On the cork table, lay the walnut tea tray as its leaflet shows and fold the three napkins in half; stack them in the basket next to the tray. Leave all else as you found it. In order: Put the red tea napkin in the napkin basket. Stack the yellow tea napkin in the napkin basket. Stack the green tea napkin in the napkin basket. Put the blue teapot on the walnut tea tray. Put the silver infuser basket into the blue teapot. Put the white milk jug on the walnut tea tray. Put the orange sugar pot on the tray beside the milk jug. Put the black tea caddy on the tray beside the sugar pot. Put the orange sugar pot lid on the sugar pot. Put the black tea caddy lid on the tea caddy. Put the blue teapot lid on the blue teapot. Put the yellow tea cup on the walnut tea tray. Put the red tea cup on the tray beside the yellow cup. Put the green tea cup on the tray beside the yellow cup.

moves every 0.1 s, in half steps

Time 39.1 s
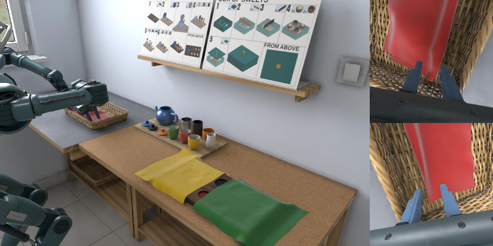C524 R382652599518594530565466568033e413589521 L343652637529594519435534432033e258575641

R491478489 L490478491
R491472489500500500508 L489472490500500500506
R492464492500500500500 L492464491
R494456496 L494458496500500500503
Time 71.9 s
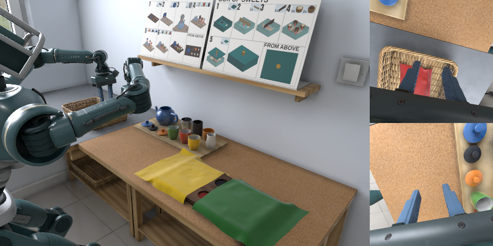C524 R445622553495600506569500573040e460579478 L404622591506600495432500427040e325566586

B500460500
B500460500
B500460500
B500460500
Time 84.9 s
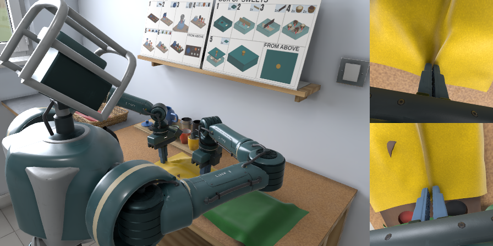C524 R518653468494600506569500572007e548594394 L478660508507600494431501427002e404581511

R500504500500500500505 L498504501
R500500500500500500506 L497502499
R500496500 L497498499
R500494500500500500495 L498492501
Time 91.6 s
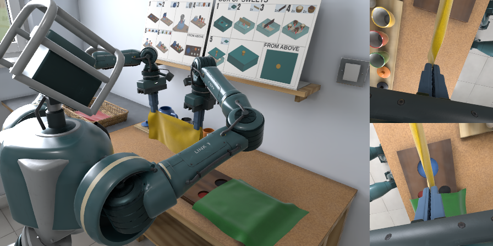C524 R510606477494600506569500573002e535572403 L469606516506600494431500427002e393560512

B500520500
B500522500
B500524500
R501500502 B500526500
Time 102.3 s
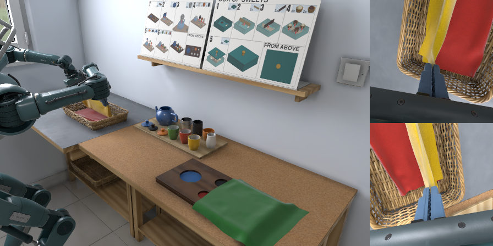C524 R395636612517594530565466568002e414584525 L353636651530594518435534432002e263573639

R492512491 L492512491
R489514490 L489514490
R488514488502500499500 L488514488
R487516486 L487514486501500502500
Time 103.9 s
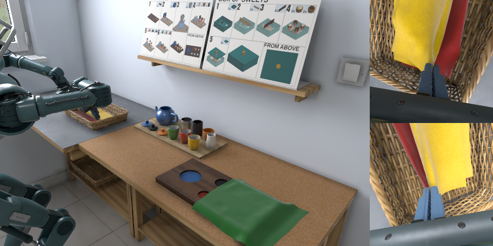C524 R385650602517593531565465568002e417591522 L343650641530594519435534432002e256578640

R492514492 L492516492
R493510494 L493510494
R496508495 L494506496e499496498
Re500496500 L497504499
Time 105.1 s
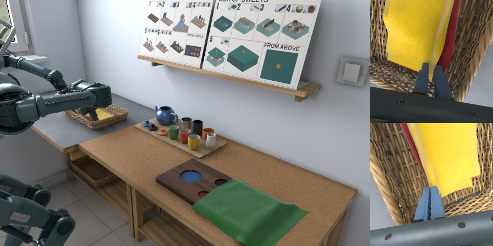C524 R383653600517594531565466568004e417591521 L342653639530594519435534432013e255578640

R498498496 L498498496
R497498499500500500511 L498498496500500500503
R497498499
L499500498
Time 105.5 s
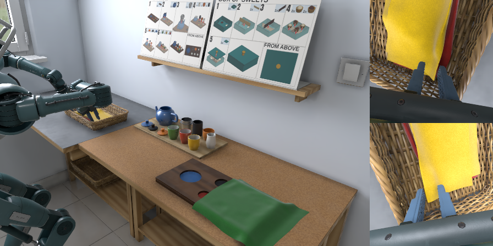C524 R383653600518594531565465568024e417591522 L342653639530594519435534432024e255578640

hold
hold
hold
R499494498 L498494501
R498488496500500500503 L497488499
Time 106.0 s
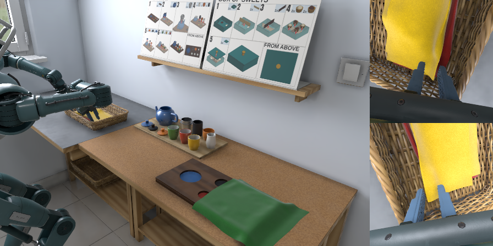C524 R383652599518594531565466568024e417591521 L341652639530594519435534432024e254578640

R498480496 L497480497
R498474496 L497474497498500501503
R497470499498498501500 L499470498
R501468502 L501468502498500501500
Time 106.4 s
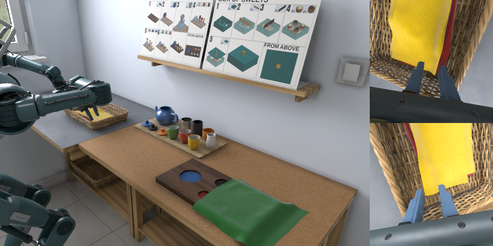C524 R382647599517594531565466568027e417588521 L341647638529594518435534432027e253576639

R505470507494500507500 L505468507493498505500
R508472509490500511500 L510472509489500509500
R511476515488500512500 L516476511488500512500
R514476518488500512500 L517476514488500512500
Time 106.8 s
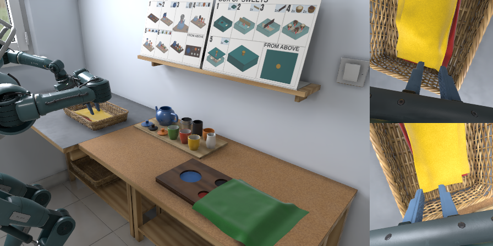C524 R384641600512596525566473570027e416586522 L342641640525596513434527430027e256574639

R516476517486500513500 L518476516488500512500
R514476518486500513500 L520476515488500512500
R514476518488500512500 L519478514488502512500
R516476517490500511500 L517478514488502512500
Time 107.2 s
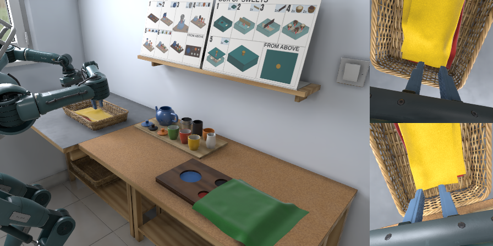C524 R387636604503599515568487572027e413584527 L346636643516599504432514428027e264572639

R515478515490500511500 L516478513488500512500
R513482514491500510500 L514480511490500511500
R509486511492500508500 L510486509494500507500
R506490508495500504500 L507490506495500504500
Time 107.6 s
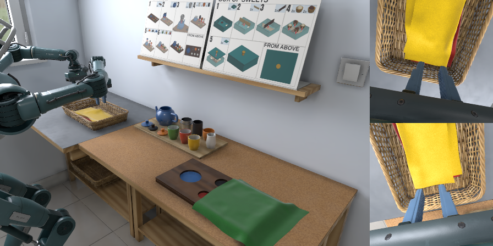C524 R390631608494600507569499573027e410584531 L350631646507600495431501427027e272571638

L503496503
hold
hold
L500500500
hold
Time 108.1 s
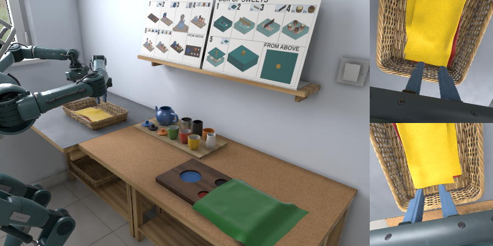C524 R390630609494600506569500573027e409583532 L350630647506600493431499427027e273571638

R503504501 L503504501
R505510502500500500495 L504512505500500500495
R506520504 L508520508
R508526508498500501491 L512524508500500500494
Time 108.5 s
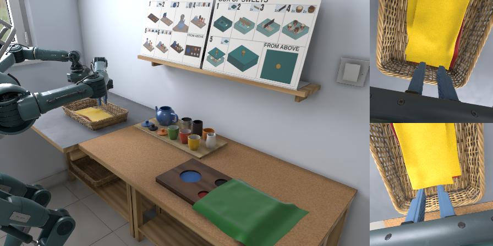C524 R391633609494600506569500573018e409585532 L352633648506600493431499427018e274572639

R508530509 L513528510
R510532509500500500495 L513534510502500499496
R510534509 L516534511e517510499
R510534509500500500497 L516534511500500500496e521508498
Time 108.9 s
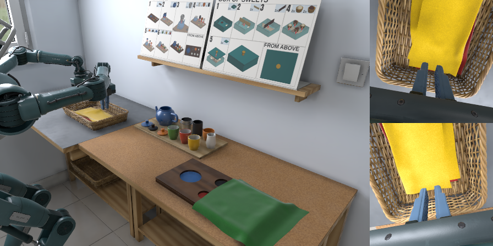C524 R394641611493600505569501573010e408588533 L355641650506600494431500427010e278575639

R510534509 L516532511
R510534509502500499497 L514534511
R510534509 L516536511
R510534509500502500495 L516534511502500499490
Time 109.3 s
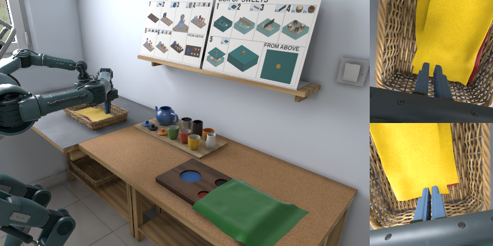C524 R396648613493600506569500573000e408592535 L358648653506600494431500428006e283578639

R510532509 L512530508
R508526508 L510526509
R504520505 L509520507
R503512503 L506512504
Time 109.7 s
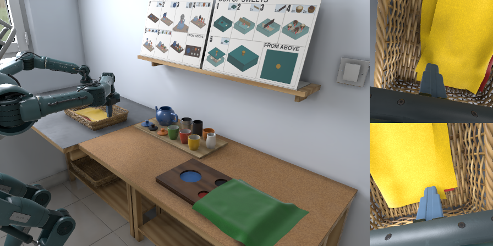C524 R397654615493600506569501572000e406595536 L360654654506600494431500428000e286581639

R503506501 L503506501
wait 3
L500500500
R500502500 L500502500
hold
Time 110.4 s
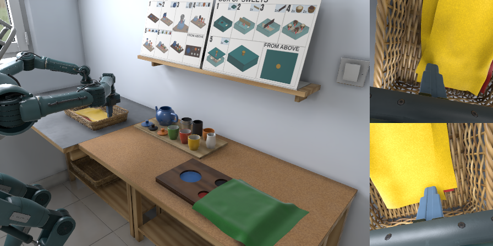C524 R397654615493600506569500572000e406596536 L360654654506600495431500428000e286582639

R500504500 L500504500
R500504500 L500504500
R501504502 L500504500
R501504502
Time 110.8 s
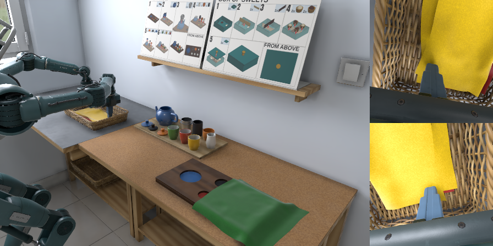C524 R398655615493600506569500572000e406596536 L360655654506600495431500428000e286582639

R498504501 L500502500
R500504500 L502504499
R500504500
R500504500 L500504500
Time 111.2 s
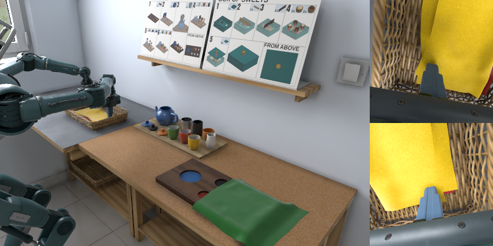C524 R397656615493600506569500572000e406597536 L361656654506600495431500428000e287583639

R500504500
R500504500
R500504500 L500504500
R499504503
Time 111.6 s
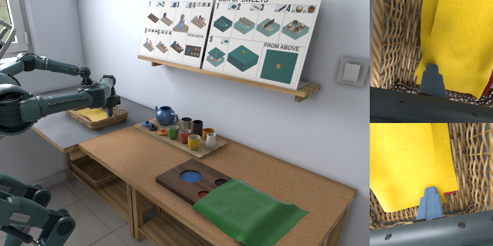C524 R397657615493600506569500572000e406597536 L361656654506600495431500428000e287583639

R501504506 L498504501
R501502508 L494502502
R500502509 L494504502
R500504509 L497504503
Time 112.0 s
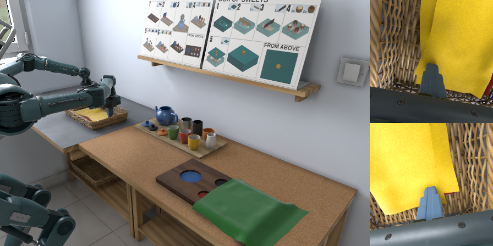C524 R397657616493600506569500572000e405597538 L360657655506600495431501428000e286583639

R501504508 L497504503
R502504510 L495502504
R502504510 L495504504
R501504508 L495504504
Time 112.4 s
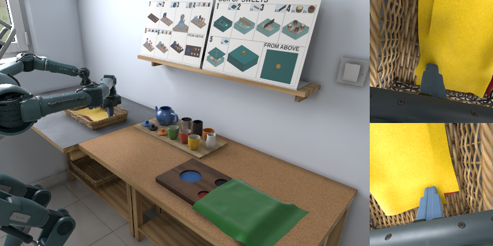C524 R398657618494600506569500572000e403598540 L359657655507600495431501428000e285584639

R501504508 L494504502
R500504511 L494504502
R500504511 L495504504
R502504510 L495504504
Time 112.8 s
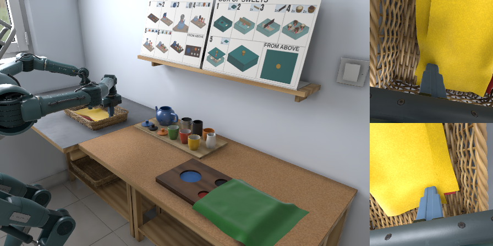C524 R398657620494600506569500572000e401598542 L358657656507600495431501428000e285584639

R501504508 L495504504
R501504508 L495504504
R502504510 L493504505
R501504508
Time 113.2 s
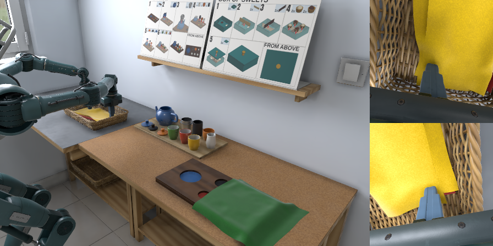C524 R398657622494600506569500572000e399598544 L357657656507600495431501428000e284584639

hold
hold
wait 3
R499504498 L500506500
R500504496 L502504499
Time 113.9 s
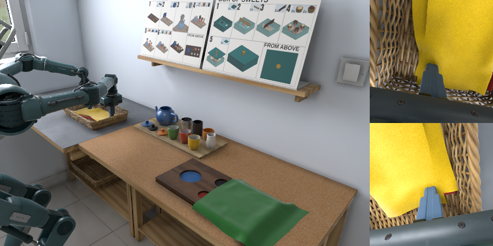C524 R398657622494600506569500572000e398598544 L357657657507600495431501428000e284584639

R500504491 L503504497
R500504489 L505504496
R500504489 L507504495
R500504491 L505504496
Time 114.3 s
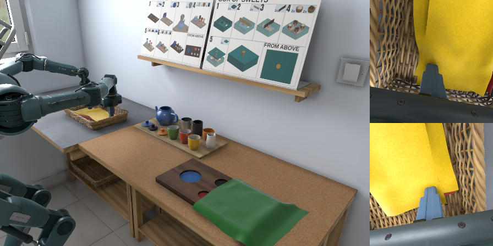C524 R398657621494600506569500572000e401598542 L358657656506600495431501428000e284584639

R500504491 L505504496
R500504489 L505504496
R502504488 L507504495
R502504488 L507502495
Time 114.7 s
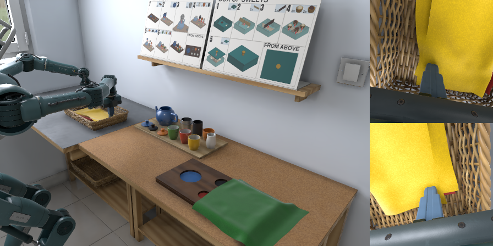C524 R398657618494600506569500572000e403598540 L359657655506600495431501428000e285584639

R500504489 L506502498
R500504489 L506504498
R500504489 L507502495
R502504488 L507502495
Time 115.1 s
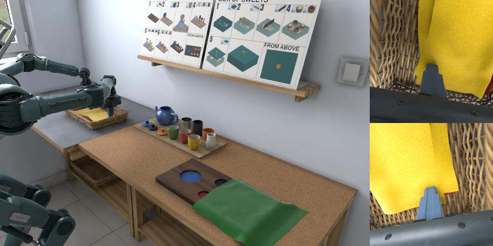C524 R398657616494600506569500572000e405598538 L360657655506600495431500428000e286584639

R502506488 L505504496
R502504488 L505502496
R500504491
R500506496 L504504498
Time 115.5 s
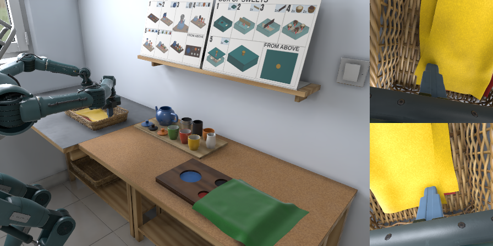C524 R398657615494600506569500572000e407598536 L360657654506600495431500428000e287584639

hold
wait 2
R501502497 L500498500
R501500497 L500494500
R501496497 L502486499
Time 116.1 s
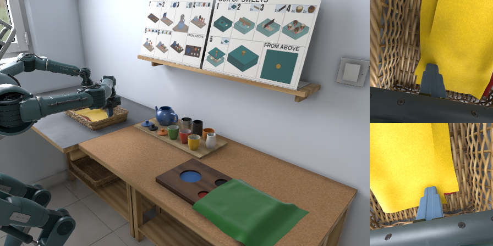C524 R398657614493600506569500572000e407597536 L361657654506600495431500428000e287583639

R501490497 L502478499
R499486498499498498500 L499474498497498499500
R499486498 L495472498
R501486497503500501500 L490472498500500500500
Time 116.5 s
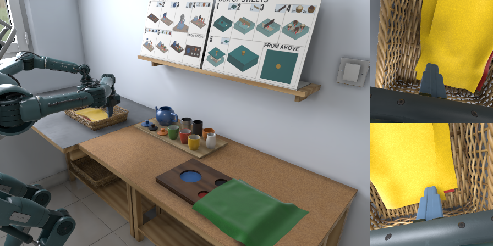C524 R398655614494600505568500573000e407596536 L360651654507600493432500427000e285581639

R502486495504500505500 L488474497
R503488492505500507500 L488474497
R502490490508500508500 L486474497
R502492490508500508500 L487478495
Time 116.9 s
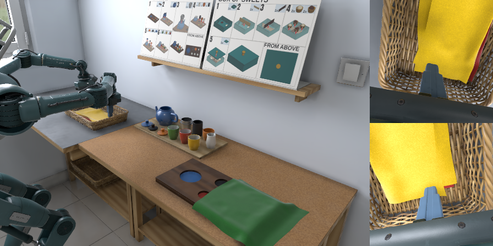C524 R399652612490599510569500573000e410596532 L358645653507600494431500427000e282578639

R500494491508500508500 L489480496
R499496494505500507500 L492486497
R502498495 L495492498
R502500499501500502500 L497496499
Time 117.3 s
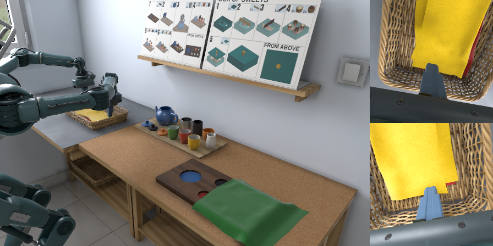C524 R399651611486598513569500573000e413596528 L356642652507600494431500427000e280577639

R500500500 L500498500
hold
hold
R503502501
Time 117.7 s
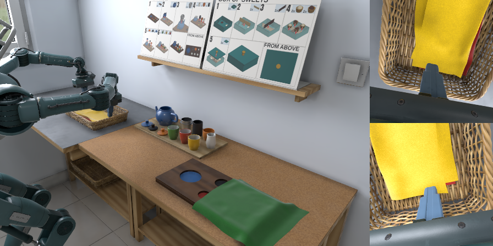C524 R399651611485598514569500573000e413597528 L356642652507600494431500427000e279577639

R503504503
R504510505
R508512508
R510514509
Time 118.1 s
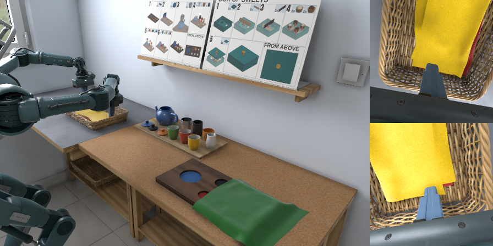C524 R400653612485598514569500573000e412597529 L356642652507600494431500427000e280577639

R509512507
R506510504503500501500
R505506502
hold
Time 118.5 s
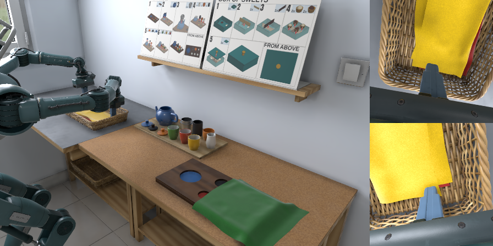C524 R402655613485598515569500573000e412599529 L356642652507600494431500427000e280577639

hold
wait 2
R499502503
R499504503
R500504500
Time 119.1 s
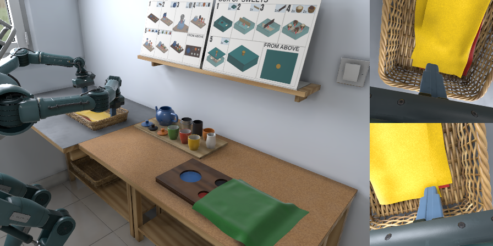C524 R402655613485598515569500573000e412599530 L356642652507600494431500427000e280577639

R500504500
hold
R500504500
hold
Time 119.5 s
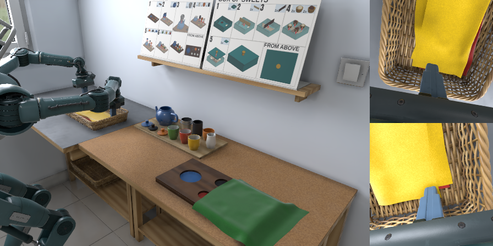C524 R402656613485598515569500573000e411599530 L356642652507600494431500427000e280577639

R500502500
R500502500
R500504500
R500504500
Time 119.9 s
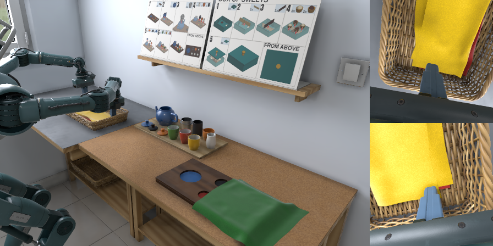C524 R401657613485598515569500573000e411600530 L356642652507600494431500427000e280577639

R501504502
R501502506
R503502507
R502502506
